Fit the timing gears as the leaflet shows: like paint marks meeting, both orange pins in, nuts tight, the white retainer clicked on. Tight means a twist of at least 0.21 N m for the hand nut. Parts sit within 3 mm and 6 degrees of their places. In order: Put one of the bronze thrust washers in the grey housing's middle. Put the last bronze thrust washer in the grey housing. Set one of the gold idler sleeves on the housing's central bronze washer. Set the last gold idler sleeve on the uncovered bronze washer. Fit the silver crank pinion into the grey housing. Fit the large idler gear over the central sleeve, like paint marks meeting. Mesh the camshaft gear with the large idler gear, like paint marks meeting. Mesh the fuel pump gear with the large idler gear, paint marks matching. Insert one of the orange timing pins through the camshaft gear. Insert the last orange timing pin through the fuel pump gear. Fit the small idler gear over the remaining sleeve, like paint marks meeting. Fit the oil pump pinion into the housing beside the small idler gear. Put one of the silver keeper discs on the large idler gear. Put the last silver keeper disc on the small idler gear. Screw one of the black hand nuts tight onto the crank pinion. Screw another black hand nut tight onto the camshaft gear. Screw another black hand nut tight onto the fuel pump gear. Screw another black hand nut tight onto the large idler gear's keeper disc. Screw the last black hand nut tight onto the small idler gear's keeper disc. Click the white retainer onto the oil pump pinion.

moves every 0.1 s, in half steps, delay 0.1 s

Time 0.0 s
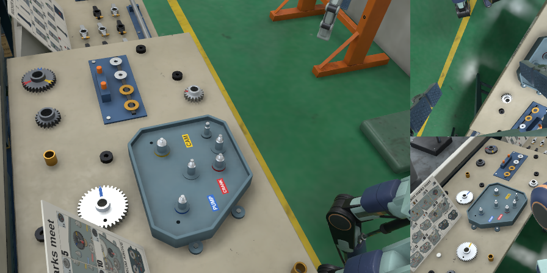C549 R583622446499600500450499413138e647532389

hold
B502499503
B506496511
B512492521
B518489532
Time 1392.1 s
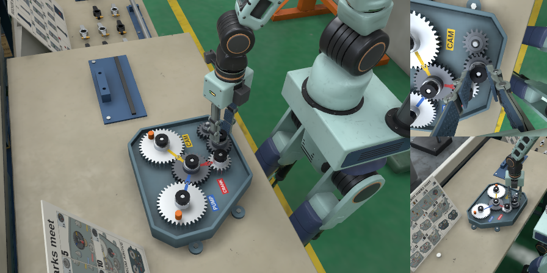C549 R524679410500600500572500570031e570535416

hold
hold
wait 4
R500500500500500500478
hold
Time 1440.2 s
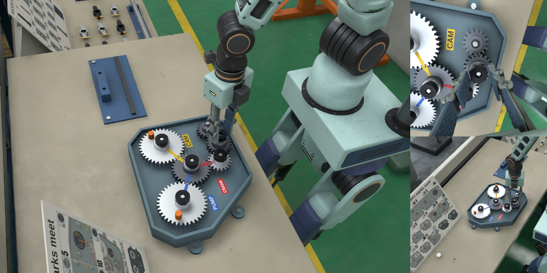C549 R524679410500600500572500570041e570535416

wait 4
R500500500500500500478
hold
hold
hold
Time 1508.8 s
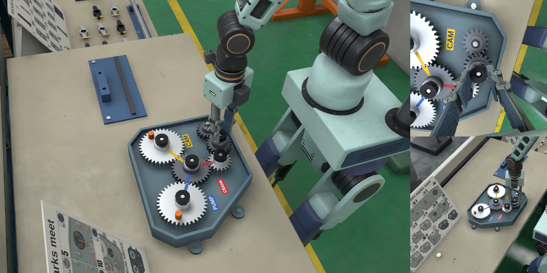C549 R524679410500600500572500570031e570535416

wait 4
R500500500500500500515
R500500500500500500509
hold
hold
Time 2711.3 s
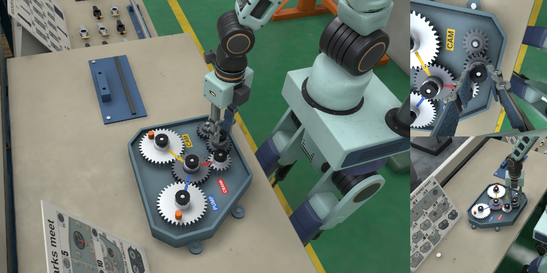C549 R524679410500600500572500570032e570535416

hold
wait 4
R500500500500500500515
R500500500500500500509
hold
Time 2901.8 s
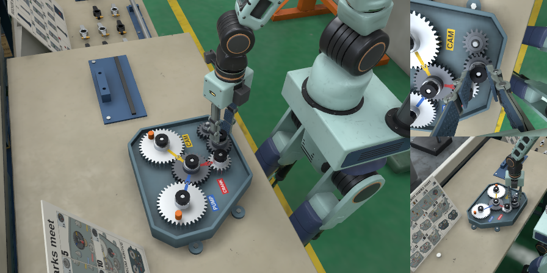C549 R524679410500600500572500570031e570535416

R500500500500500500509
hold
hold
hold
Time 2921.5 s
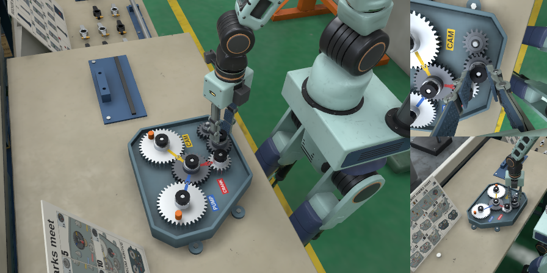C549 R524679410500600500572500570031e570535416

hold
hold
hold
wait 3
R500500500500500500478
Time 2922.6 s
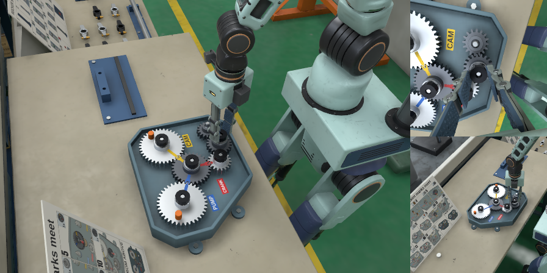C549 R524679410500600500572500570032e570535416

hold
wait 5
R500500500500500500515
R500500500500500500509
hold
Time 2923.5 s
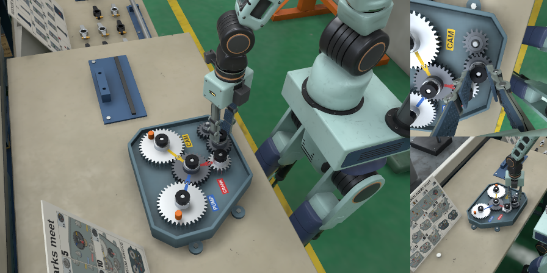C549 R524679410500600500572500570032e570535416

hold
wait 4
R500500500500500500478
hold
hold
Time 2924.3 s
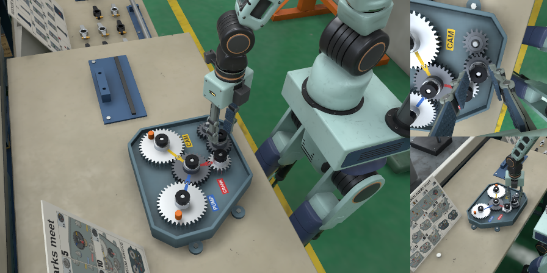C549 R524679410500600500572500570040e570535416

hold
hold
hold
hold
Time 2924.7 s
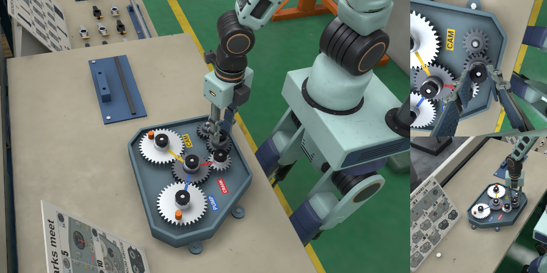C549 R524679410500600500572500570031e570535416

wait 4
R500500500500500500515
R500500500500500500509
hold
hold
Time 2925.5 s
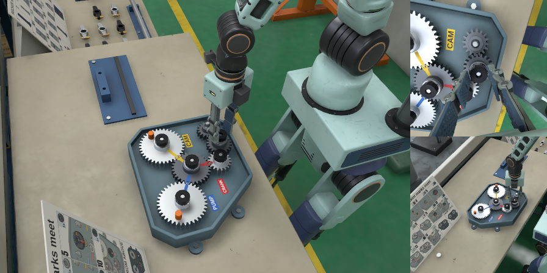C549 R524679410500600500572500570041e570535416

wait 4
R500500500500500500478
hold
hold
hold
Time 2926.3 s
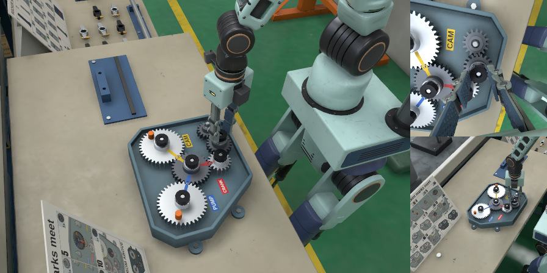C549 R524679410500600500572500570032e570535416

hold
hold
hold
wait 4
R500500500500500500515
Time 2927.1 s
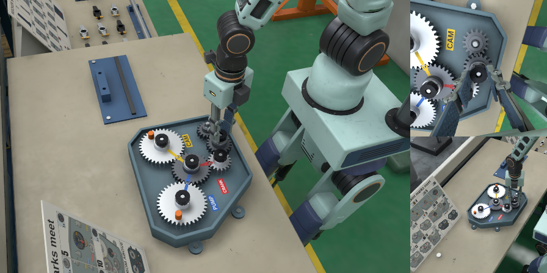C549 R524679410500600500572500570031e570535416

R500500500500500500509
hold
hold
hold
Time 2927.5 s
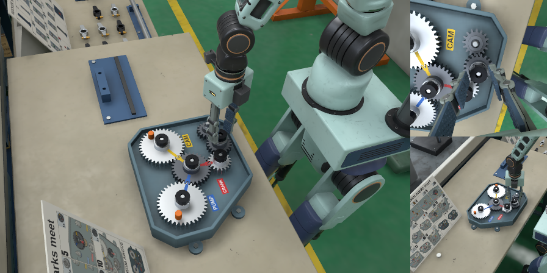C549 R524679410500600500572500570041e570535416

hold
hold
hold
R500500500500500500478
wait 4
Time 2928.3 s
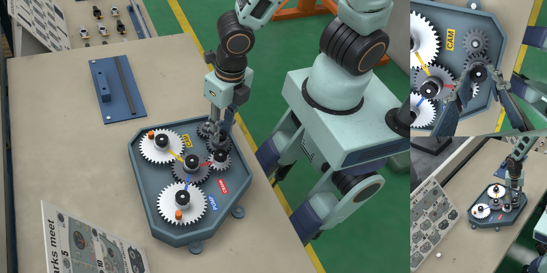C549 R524679410500600500572500570032e570535416

hold
hold
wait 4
R500500500500500500515
R500500500500500500509
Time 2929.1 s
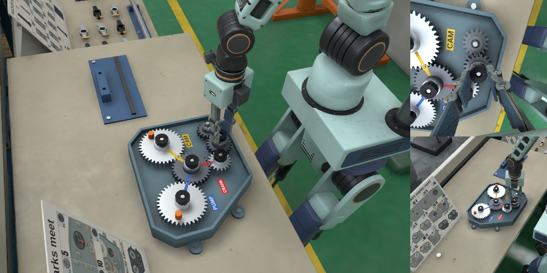C549 R524679410500600500572500570031e570535416

hold
hold
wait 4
R500500500500500500478
hold
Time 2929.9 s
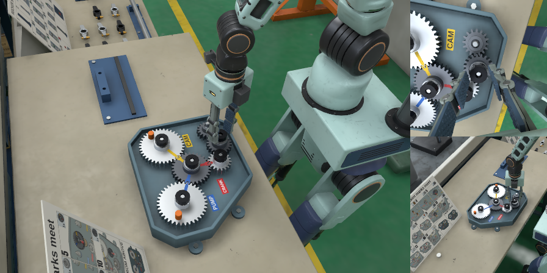C549 R524679410500600500572500570041e570535416

hold
hold
hold
hold
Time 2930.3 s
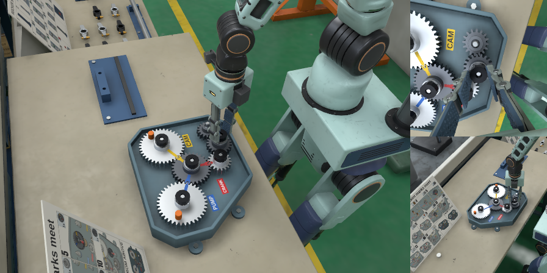C549 R524679410500600500572500570032e570535416

hold
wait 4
R500500500500500500514
R500500500500500500509
hold
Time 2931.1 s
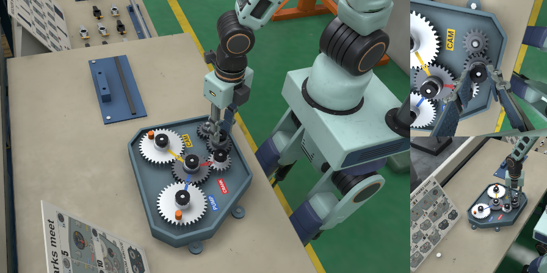C549 R524679410500600500572500570035e570535416

hold
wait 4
R500500500500500500478
hold
hold
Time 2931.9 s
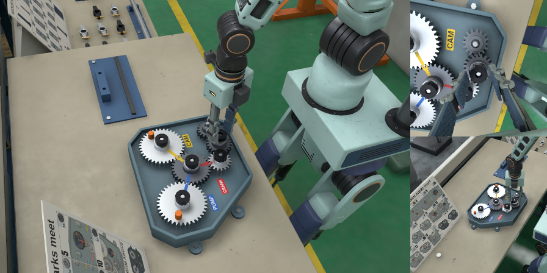C549 R524679410500600500572500570038e570535416

hold
hold
hold
hold
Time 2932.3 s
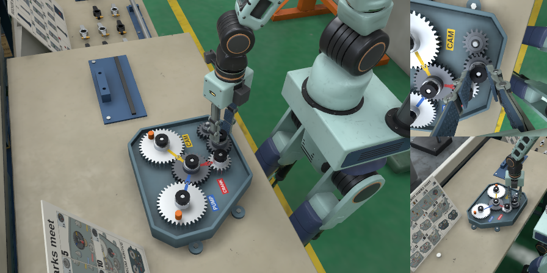C549 R524679410500600500572500570031e570535416

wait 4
R500500500500500500514
R500500500500500500509
hold
hold
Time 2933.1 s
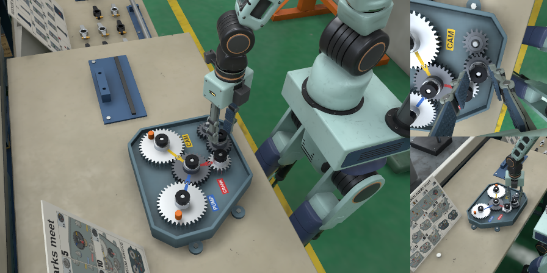C549 R524679410500600500572500570040e570535416

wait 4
R500500500500500500478
hold
hold
hold
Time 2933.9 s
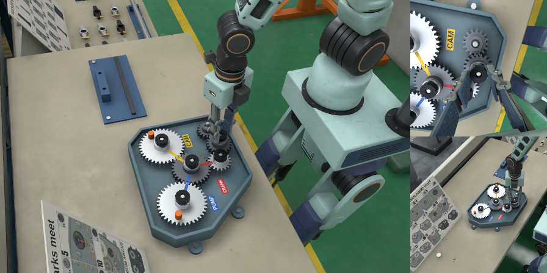C549 R524679410500600500572500570032e570535416

hold
hold
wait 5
R500500500500500500515
R500500500500500500509
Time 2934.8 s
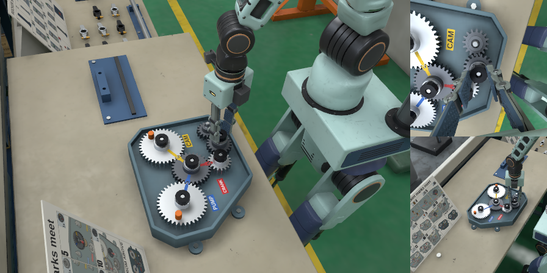C549 R524679410500600500572500570031e570535416

hold
hold
hold
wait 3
R500500500500500500478
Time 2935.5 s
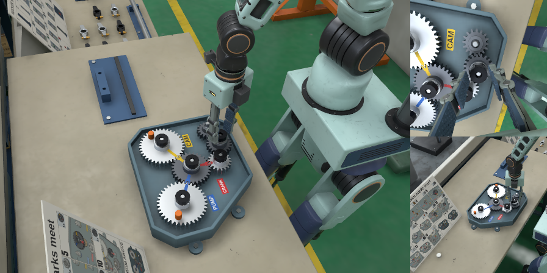C549 R524679410500600500572500570041e570535416

hold
hold
hold
hold
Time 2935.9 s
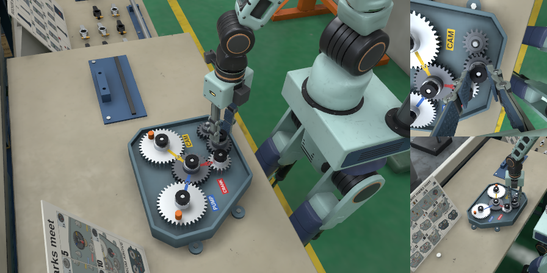C549 R524679410500600500572500570032e570535416

hold
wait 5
R500500500500500500514
R500500500500500500509
hold
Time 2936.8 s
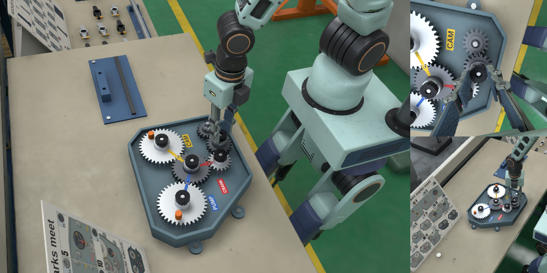C549 R524679410500600500572500570031e570535416

hold
hold
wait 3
R500500500500500500478
hold
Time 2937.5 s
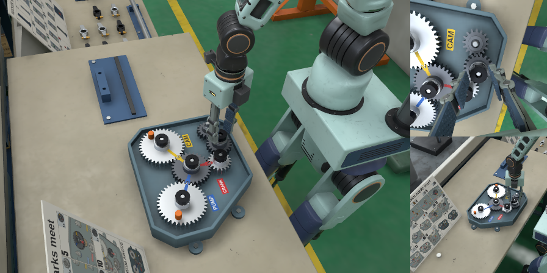C549 R524679410500600500572500570041e570535416

hold
hold
hold
hold
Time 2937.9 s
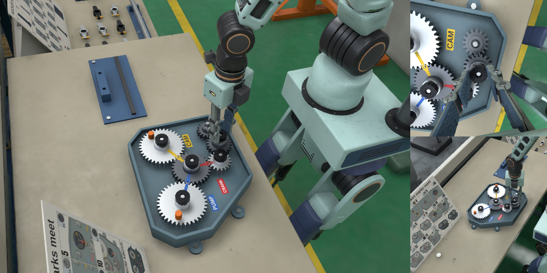C549 R524679410500600500572500570032e570535416

hold
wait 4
R500500500500500500515
R500500500500500500509
hold
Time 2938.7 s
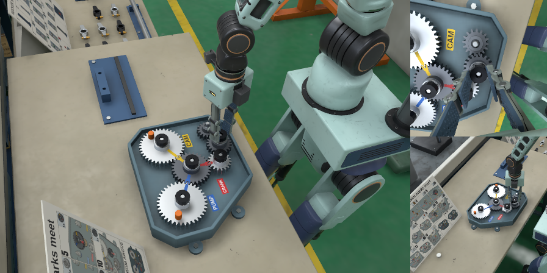C549 R524679410500600500572500570033e570535416

hold
hold
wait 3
R500500500500500500478
hold
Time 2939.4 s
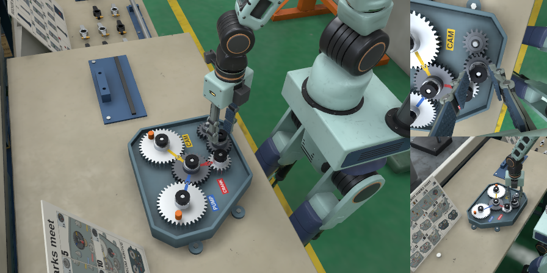C549 R524679410500600500572500570040e570535416

hold
hold
hold
hold
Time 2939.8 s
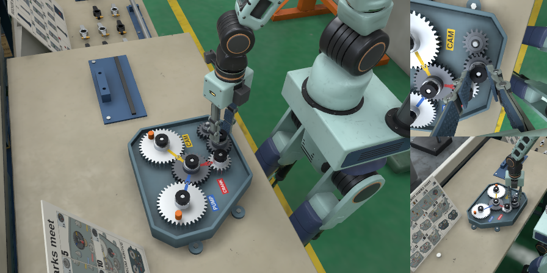C549 R524679410500600500572500570032e570535416

hold
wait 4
R500500500500500500515
R500500500500500500509
hold
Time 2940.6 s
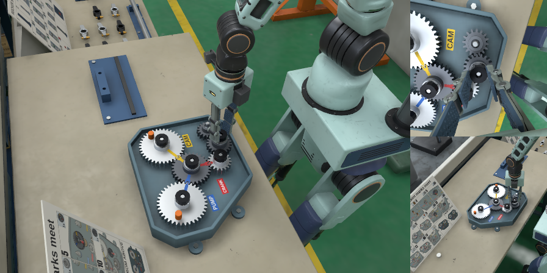C549 R524679410500600500572500570033e570535416

hold
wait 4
R500500500500500500478
hold
hold
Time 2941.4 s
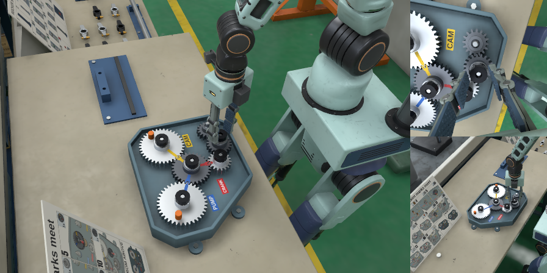C549 R524679410500600500572500570039e570535416

hold
hold
hold
hold
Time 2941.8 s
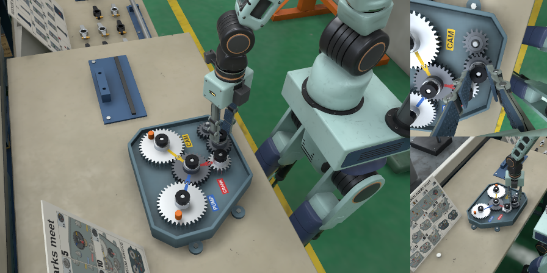C549 R524679410500600500572500570031e570535416

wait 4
R500500500500500500515
R500500500500500500509
hold
hold
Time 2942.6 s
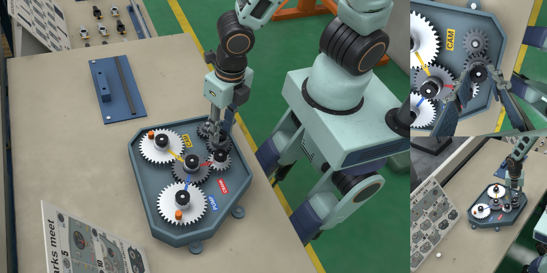C549 R524679410500600500572500570038e570535416

hold
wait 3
R500500500500500500478
hold
hold
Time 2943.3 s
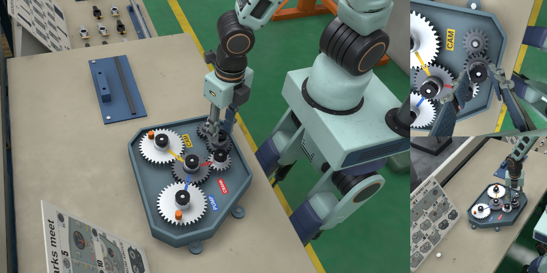C549 R524679410500600500572500570037e570535416

hold
hold
hold
hold
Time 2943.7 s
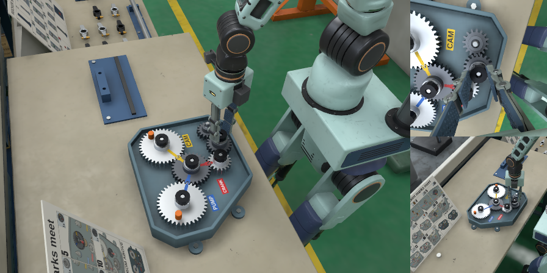C549 R524679410500600500572500570031e570535416

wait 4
R500500500500500500514
R500500500500500500509
hold
hold
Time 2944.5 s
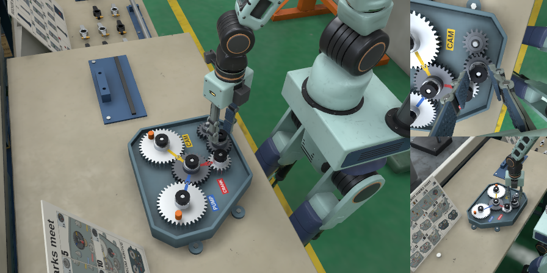C549 R524679410500600500572500570041e570535416

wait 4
R500500500500500500478
hold
hold
hold
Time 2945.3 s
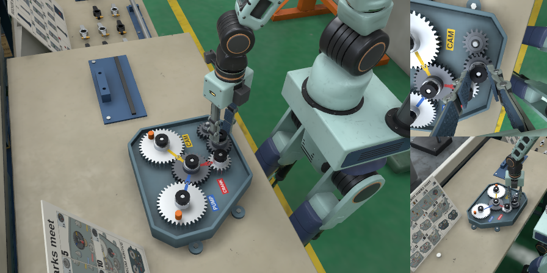C549 R524679410500600500572500570032e570535416

hold
hold
hold
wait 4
R500500500500500500514
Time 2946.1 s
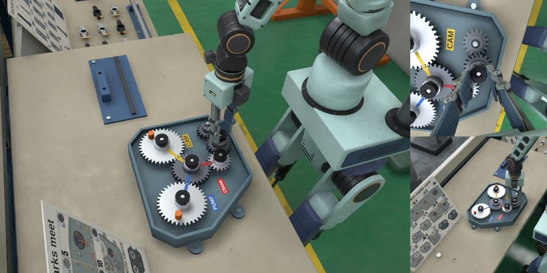C549 R524679410500600500572500570031e570535416

R500500500500500500509
hold
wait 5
R500500500500500500478
hold
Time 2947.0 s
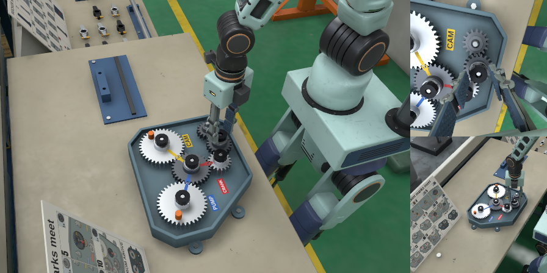C549 R524679410500600500572500570041e570535416

hold
hold
hold
hold
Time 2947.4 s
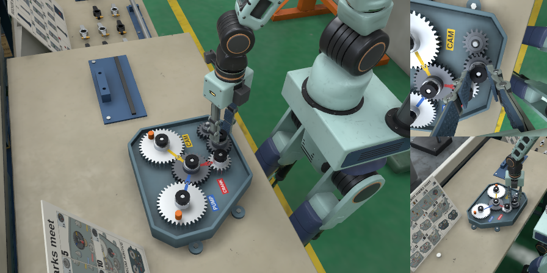C549 R524679410500600500572500570032e570535416

hold
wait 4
R500500500500500500515
R500500500500500500509
hold
